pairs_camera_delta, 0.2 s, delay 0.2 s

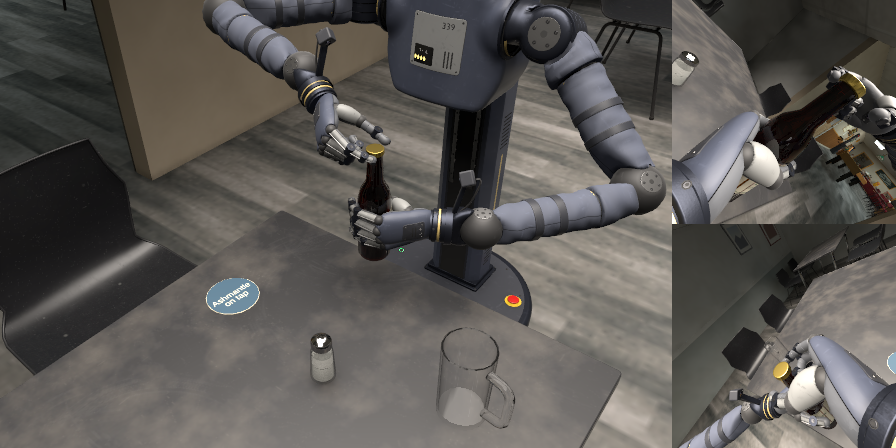R 67 -126 1032, 86 51 -9, -42 61 -67, 29, tips 15 17 124, 15 77 126, 6 45 76, -10 41 66, -22 39 60. L 43 -41 1125, -68 -42 60, 73 -42 53, 15, tips 15 -28 122, 21 -62 123, 5 -52 123, -12 -57 120, -28 -75 109. Camera 787, -3 -80 -59

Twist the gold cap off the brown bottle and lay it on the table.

R: position x=-3 y=-2 z=-3 rotation rx=+2.3 ry=+8.2 rz=+15.6 grip=-2 thumb thumb_x=+1 thumb_y=+1 thumb_z=+0 index index_x=-1 index_y=-2 index_z=-1 middle middle_x=+0 middle_y=-1 middle_z=-1 little little_x=+0 little_y=+0 little_z=+0 | L: position x=+1 y=-1 z=-1 rotation rx=-0.1 ry=+0.0 rz=-0.1 grip=-15 thumb thumb_x=+4 thumb_y=-33 thumb_z=-12 index index_x=-1 index_y=+11 index_z=-3 middle middle_x=+0 middle_y=+3 middle_z=-1 ring ring_x=+0 ring_y=+2 ring_z=+0 little little_x=+1 little_y=+3 little_z=+0
